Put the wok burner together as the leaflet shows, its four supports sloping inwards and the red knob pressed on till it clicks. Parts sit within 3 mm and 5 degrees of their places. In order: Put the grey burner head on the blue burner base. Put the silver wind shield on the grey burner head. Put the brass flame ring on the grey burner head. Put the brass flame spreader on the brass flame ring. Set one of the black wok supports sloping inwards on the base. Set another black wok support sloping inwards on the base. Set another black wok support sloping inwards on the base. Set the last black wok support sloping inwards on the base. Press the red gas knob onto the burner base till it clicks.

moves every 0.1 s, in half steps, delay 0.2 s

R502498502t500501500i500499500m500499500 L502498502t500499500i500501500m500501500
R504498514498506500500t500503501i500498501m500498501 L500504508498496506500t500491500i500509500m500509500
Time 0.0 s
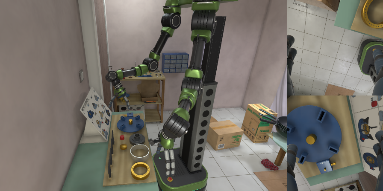C524 R455648536492599486401493510126t500425646i512574647m488574647e514580592 L524648400494599489473509596126t500575645i512426647m488426647e566581469

R511496530494516500500t500511504i500492503m500492503 L496512514496488516500t500488500i500512500m500512500
R521492554490528502500t500505502i500496501m500496501 L491522528495474532500t500489500i500511500m500511500
R531486575484540502500t500510503i500492502m500492502 L485524540493462548500t500489500i500511500m500511500
R538480589482548504500t500514503i500489503m500489503 L475520548491452558500t500489500i500511500m500511500
R542478593480552506500t500493497i500505498m500505498 L467510553489444562500t500489500i500511500m500511500
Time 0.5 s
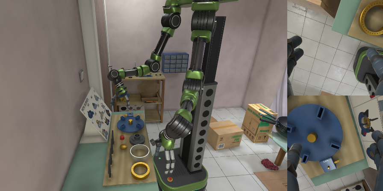C524 R456647542489598484403493522118t500433648i512568649m488568649e519583596 L522651402483597486462507592106t500562646i512439647m488439647e569583473

R540478587480554506500 L455498553487440560500t500489500i500511500m500511500
R538480581478554506500 L447488555487436558500t500489500i500511500m500511500
R531484571480550506500 L443482557487436554500t500489500i500511500m500511500
R527488562482542504500 L443480561489436548500t500489500i500511500m500511500
R521492546486534504500 L451480565491438540500t500489500i500512500m500512500
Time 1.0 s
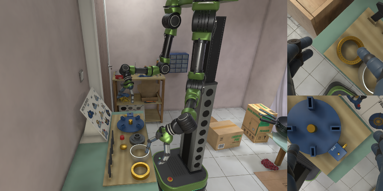C524 R465642561477594475420496559126t500428646i512571647m488571647e542592613 L512651413453580463427488567072t500545646i512456647m488456647e580592498

R517498534490526502500 L461482569491442534500t500488500i500512500m500512500
R510500520494516502500 L473482573490446526500t500488500i500512500m500512500
L483482574488452520500t500498499i500502499m500502499
L495480576488456514500t500489497i500509498m500509498
R502500500 L505476576488458510500t500495500i500505500m500505500
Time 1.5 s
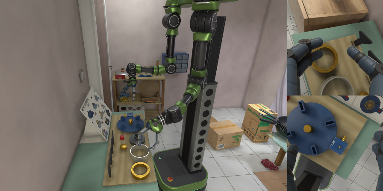C524 R468641569469591473435500576126t500427646i512572647m488572647e557593618 L502647427457564437410470531038t500528646i512473647m488473647e592592521

L513466576486460508500
L521456578486462506500t500496499i500503499m500503499
L530444581486462504500t500482494i500514496m500514496
L536438585488462502500t500501500i500501500m500501500
L542432589492464500500t500506502
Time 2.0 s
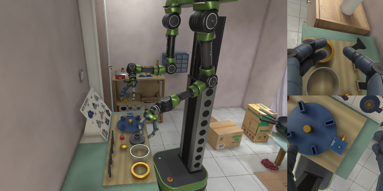C524 R468641569469591473435500576126t500427646i512572647m488572647e558593618 L505640444475555420407465505023t500520644i512480646m488480646e608589523

L548426597498466498500i500494502m500494502
L554422607506468494500
L560420619516470488500
L564420623526478480500
L566424623532486473500
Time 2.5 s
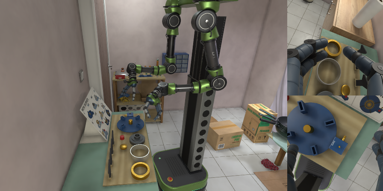C524 R468641569469591473435500576126t500427646i512572647m488572647e558593618 L515624466498553415408466481025t500522645i512480646m488480646e617587509

L562432611533496471500
L556442595531502471500
L545454573528506475500
L535464553522506480500
L523476534514504488500
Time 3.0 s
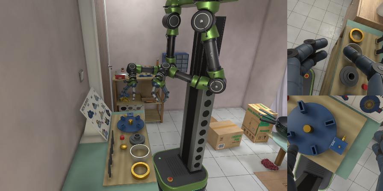C524 R468641569469591473435500576126t500427646i512572647m488572647e558593618 L529610491514570430405490471026t500522645i512479646m488479646e614587496

L512486516
hold
hold
hold
hold
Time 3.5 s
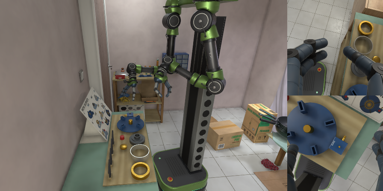C524 R468641569469591473435500576126t500427646i512572647m488572647e558593618 L533606497517574435404500474026t500522645i512479646m488479646e611587494

hold
R504500502
L502498502
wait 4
B500505499
B500513497
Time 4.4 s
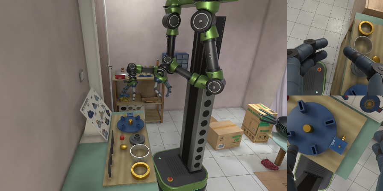C524 R469641569469591473435500576126t500427646i512572647m488572647e558593618 L533606497517574435404499473026t500522645i512479646m488479646e611588495

L504500496 B500522494
B500531492
L506502490502500500500 B500539491
R504496494 B500545490
L504500496 B500551488
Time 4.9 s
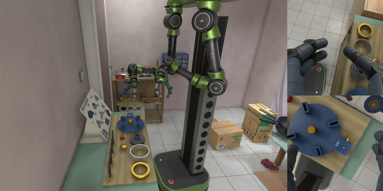C524 R471641564469591473436501577126t500427646i512572647m488572647e561593610 L534605490517574435403499475026t500522645i512479646m488479646e613587486

B500556486
B500560485
B501562485
B501564485
B500564485
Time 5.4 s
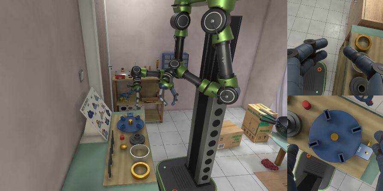C524 R478641541467591475440500580126t500427646i512572647m488572647e571593584 L538606465513574434402500480026t500522645i512479646m488479646e616587457

B500563485
B501561485
B501557486
B500553488
B500547489
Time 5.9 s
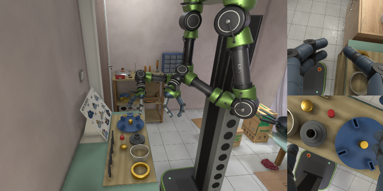C524 R485641513466591477445500583126t500427646i512572647m488572647e580593551 L541606433510574434401500485026t500522645i512479646m488479646e618587422

B500541490
B500533492
B500525494
B500517496
B500508498
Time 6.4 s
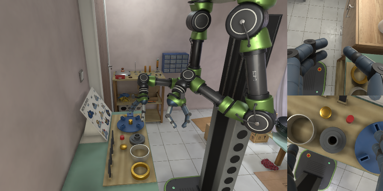C524 R489641494465591479448500585126t500427646i512572647m488572647e585593528 L541606412507575434401500489026t500522645i512479646m488479646e618587397

hold
hold
R502500504 L502500504
R502508500e500510500 L502510498e502508500
R502522496e500524500 L504524496e500524500
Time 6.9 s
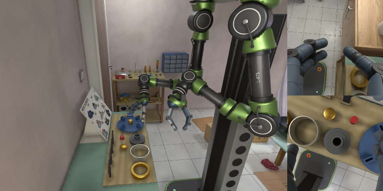C524 R490641491465591479449500586126t500427646i512572647m488572647e586593524 L541606409506574433400500490026t500522645i512479646m488479646e618588393

R502540496e500540500 L502540496e500540500
R502552498e500548500 L502552500e500548498
R502560502e500550500 L502560502e502550498
R502558502e500550500 L502556502e502550498
R502552502e500550500 L502552502e502550500
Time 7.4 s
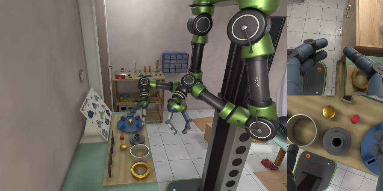C524 R490647490465591479449500586126t500427646i512572647m488572647e586599524 L541612408507574434401500490026t500522645i512479646m488479646e618593393

R502550500e500550500 L502550502e500550500
R502548500e500550500 L502550500e500550500
R502548500e500550500 L502550500e500550500
R502546500e500550500 L502548500e500550500
R502546500e500550500 L502546500e500550500
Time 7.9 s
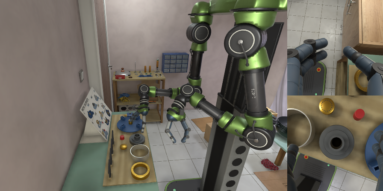C524 R490660491465591479449500586126t500427646i512572647m488572647e586610524 L541625409507574433401500490026t500522645i512479646m488479646e618604392

R502546500e500550500 L502544500e500550500
R502538500e500550500 L502538500e498552502
R502526500e500540500 L502526500e496540502
hold
hold
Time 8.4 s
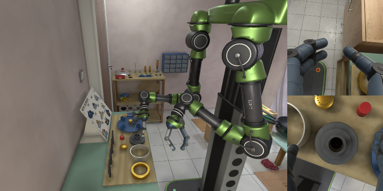C524 R490671491465591479449500586126t500427646i512572647m488572647e586621524 L541635408506574433400500490026t500522645i512479646m488479646e618616393

hold
R502522502
R504542504500502500500
R504560504
R504564504t500504500i500496500m500496500
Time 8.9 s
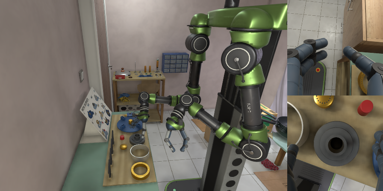C524 R490672491465591479449500586126t500427646i512572647m488572647e586624524 L541637408506574433401500490026t500522645i512479646m488479646e618618393

R504556502t500505500
R502540500i500496500m500496500
R502522500t500504500i500496500m500496500
Rt500504500i500496500m500496500
Rt500504500i500496500m500496500
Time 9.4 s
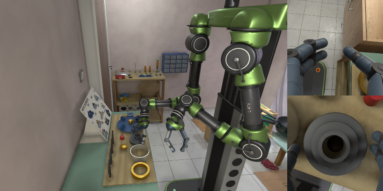C524 R490685491465591479449500586119t500431646i512568647m488568647e586624524 L541637408507574433401500490026t500522645i512479646m488479646e618618393

Rt500504499i500497499m500497499
R502500500t500504499i500497499m500497499
Rt500499500i500496500m500496500
Ri500495500m500495500
Ri500499500m500495500
Rt500502500i500499500m500499500
Rt500517502i500489502m500490502
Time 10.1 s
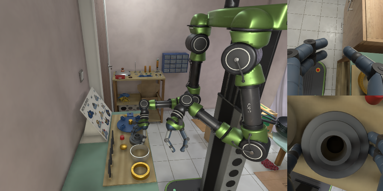C524 R490687491465591479449500586106t500435645i512559646m488558647e586624524 L541637408507574433401500490026t500522645i512479646m488479646e618618393

Rt500531501i500477501m500479501
Rt500540499i500469500m500469500
hold
R502496502500500500500t500539498i500467499m500467499
R502486502
R500472504500502500500
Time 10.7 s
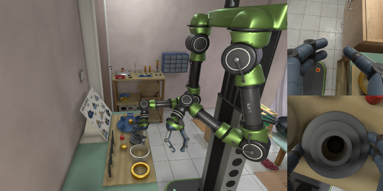C524 R490687491465591479450500586100t500441646i512558647m488558647e586624524 L541637408507574433401500490026t500522645i512479646m488479646e618618393

R494454514500504500500
R489444530500510502500
R479438558500518502500
R470442583500524502500
R466448601500526500500
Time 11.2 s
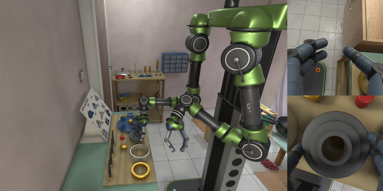C524 R489680495464591481453500588100t500441646i512558647m488558647e587624524 L541637408507574433401500490026t500522645i512479646m488479646e618618393

R466458607500528500500 L502500502
R468466611500528500500
R470472613500528500500
R472478611500526500500
R476486602502524500500
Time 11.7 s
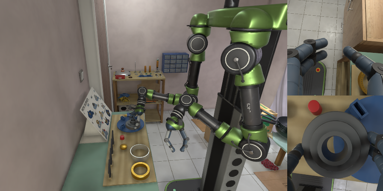C524 R481671517461591488472501596100t500441646i512558647m488558647e583624523 L541637409507574433401500490026t500522645i512479646m488479646e618619393

R480492586502522500500
R487500568502518500500
R493506542502512502500
R500510520
R502506506
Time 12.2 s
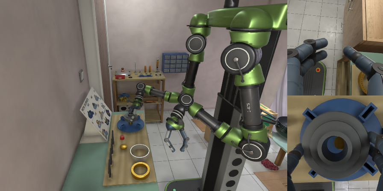C524 R476670538460591495489501599100t500441646i512558647m488558647e576624526 L541637409507574433401500490026t500522645i512479646m488479646e618618393

R504500500500502500500
hold
hold
hold
R502494500
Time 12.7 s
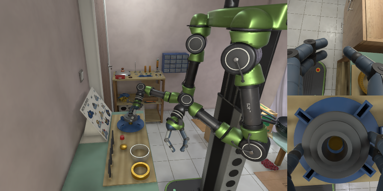C524 R476672539459591496491500600100t500441646i512558647m488558647e576624526 L541637409507574433401500490026t500522645i512479646m488479646e618618393

hold
R502494498
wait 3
R502500500502500500500
R502506500502500498500
R502512500
R502514500502500498500
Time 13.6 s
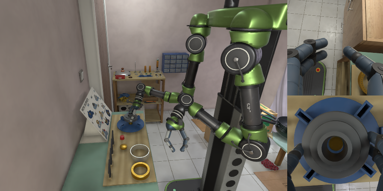C524 R475672539459591496491500600100t500441646i512558647m488558647e576624526 L541637409507574433401500490026t500522645i512479646m488479646e618618393

R502518498
R502520498
R502524498
R504526500
R504526500
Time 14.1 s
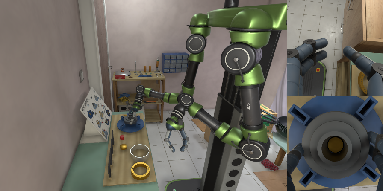C524 R475677539461592497491499600100t500441646i512558647m488558647e576624526 L541637409507574433401500490026t500522645i512479646m488479646e618618393

R504522500
R502512500
hold
hold
hold
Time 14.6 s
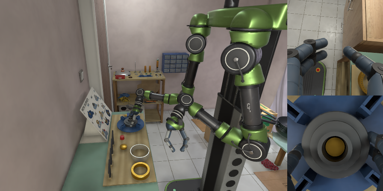C524 R475683539461592497491499600100t500441646i512558647m488558647e575624526 L541637409507574433401500490026t500522645i512479646m488479646e618618393

R502500500t500529500i500475500m500475500
R502498500t500510501i500491501m500491501
Rt500499500i500501500m500501500
R502494498t500498500i500502500m500502500
R502476498t500498500i500503500m500503500
R502456498t500497500i500504500m500504500
R504438490500496502500t500492500i500508500m500509500
R508432476502492504500t500497500i500503500m500504500
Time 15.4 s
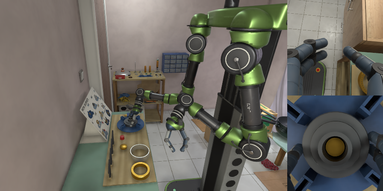C524 R475682539461592497491499600106t500438645i512561647m488561647e575624526 L541637409507574433401500490026t500522645i512479646m488479646e618619393

R515436442504486510500t500491500i500509500m500509500
R522448410506480516500
R530462387502478520500t500494500
R534474379500478520500
R538486377494480518500
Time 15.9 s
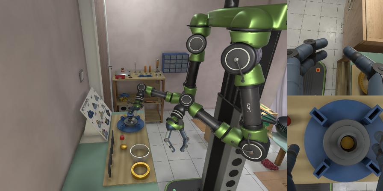C524 R477668530456590497484496599126t500427645i512573647m488573647e580624524 L541637409507574433401500490026t500522645i512479646m488479646e618619393

R538494375492482516500
R538502375488484516500
R536508375486486514500
R536512377484486514500
R536514377484484514500
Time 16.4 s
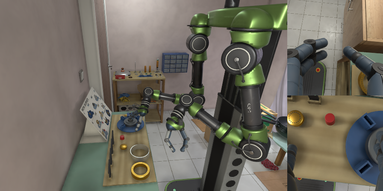C524 R484665502445583487470495595126t500425645i512574647m488574647e595623523 L541637408507574433401500490026t500522645i512479646m488479646e618619393

R534516377486484514500
R534516379488482514500
R530514389490482514500
R528512405492482514500
R523510426492486512500
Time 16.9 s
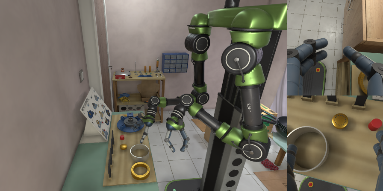C524 R491668474439575473459500591126t500425645i512574647m488574647e601622528 L541637408506574433401500490026t500522645i512479646m488479646e618619393

R517510444494488510500
R509514468
R506516486
R502512496
hold
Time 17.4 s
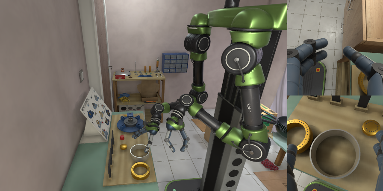C524 R496670458436568464450500587126t500425645i512574647m488574647e599622532 L541637408506574433401500490026t500522645i512479646m488479646e618618393

hold
hold
R502520502
R502542502
R502558502
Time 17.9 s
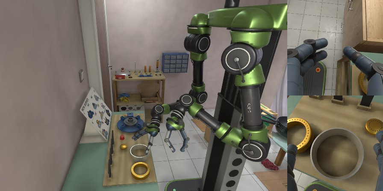C524 R496672457436568463450500586126t500425645i512574647m488574647e599622532 L541637408506574433401500490026t500522645i512479646m488479646e618618393

R502560500t500505500i500496500m500496500
R502550500i500495500m500495500
R502538500t500505500i500495500m500496500
Rt500505500i500496500m500496500
R500508502t500505500i500496500m500496500
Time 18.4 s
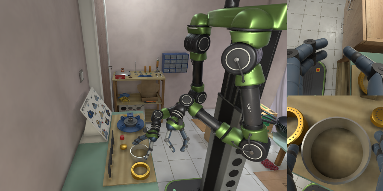C524 R496683457436568463450500586124t500429646i512570647m488570647e597623531 L541637408506574433401500490026t500522645i512479646m488479646e618618393

R500502502t500503500i500496500m500496500
Rt500499500i500499500m500496500
Rt500504501i500498500m500499500
R502500500t500512503i500493502m500494502
Rt500520503i500488502m500489502
R502498500t500520503i500486503m500486503
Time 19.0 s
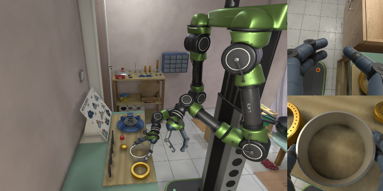C524 R496686457436568463450500586115t500433645i512565647m488565647e596623530 L541637408506574433401500490026t500522645i512479646m488479646e618618393

R500488502i500485502m500485502
R500476504
R496464512t500517502i500484502
R492462526i500484503
R483462556500502500500
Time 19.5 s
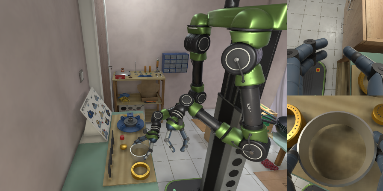C524 R496684458436568463450500586112t500436646i512565647m488565647e597623530 L541637408507574433401500490026t500522645i512479646m488479646e618619393

R474464587
R468466609500504498500
R466468617i500487502m500483503
R466468621i500498500m500479503
R464468621502504500500
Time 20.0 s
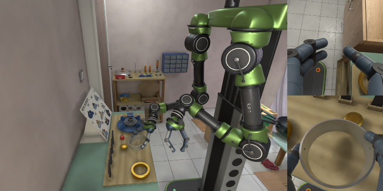C524 R491675474436568464451501587106t500439646i512556649m488567646e600622528 L541637408506574433401500490026t500522645i512479646m488479646e618618393

R466470623
R468470623502506500500
R468470625502506500500
R470472625502508500500
R472476625502510500500
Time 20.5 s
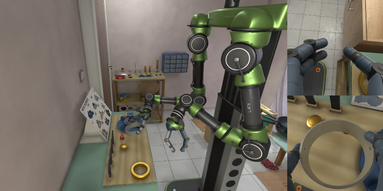C524 R483669501436568465453501588106t500439646i512556648m488567646e596623521 L541637408506574433401500490026t500522645i512479646m488479646e618618393

R474482624502512500500
R478490620502514500500
R480500612502514502500i500499500m500478504
R486516588500512502500
R491530564500510502500
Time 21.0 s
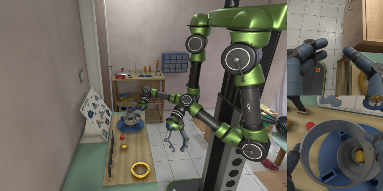C524 R477665529433568471460500592106t500439646i512556648m488567646e586624522 L541637409506574433400500490026t500522645i512479646m488479646e618618393

R497534536
R500528516
R502516504
hold
hold
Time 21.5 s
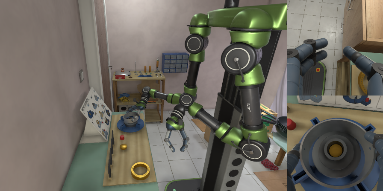C524 R476671540431567474465500594106t500439646i512557648m488567646e580624525 L541637409507574433401500490026t500522645i512479646m488479646e618618393

hold
hold
R502490498502500504500m500477503
R500482496502500512500
R498478496506500522500
R496482494506502526500
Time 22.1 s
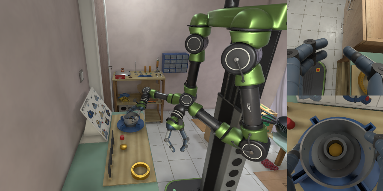C524 R476671540430567475465499594106t500439646i512557648m488567646e581624525 L541637409507574433401500490026t500522645i512479646m488479646e618618393

R496486494502500506500
R494490496494500480500
R494500498494500474500
R496512498496500482500
R500512500
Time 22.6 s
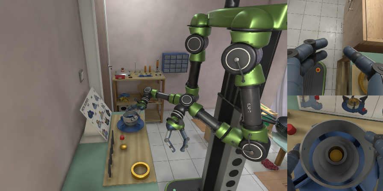C524 R475668539426563476465495594106t500439646i512557648m488567646e582624524 L541637408506574433401500490026t500522645i512479646m488479646e618619393

Ri500499500m500476504
R504500500
hold
hold
hold
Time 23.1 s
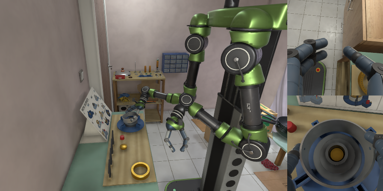C524 R474670539431568474465500594106t500439646i512557648m488567647e579624525 L541637409507574433401500490026t500522645i512479646m488479646e618618393

hold
R504502500500500506500
R506504500502500512500
R508506498502500516500
R510504498502500518500
R510506498502500520500
